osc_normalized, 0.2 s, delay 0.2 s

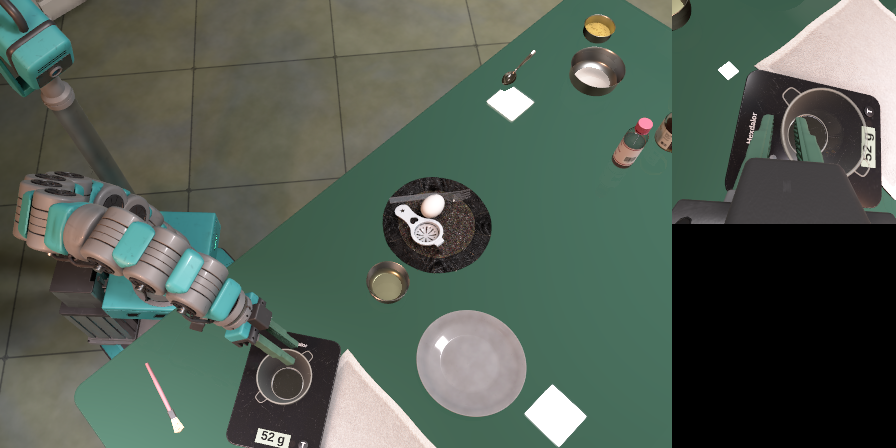R 426 -299 822, 56 -20 -81, -10 -98 18, 22. Camera 570 -624 1945, -6 46 -89, 100 5 -4

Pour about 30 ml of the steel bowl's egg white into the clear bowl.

[0.000, 0.000, 0.003, 0.000, 0.000, 0.000, 0.46]
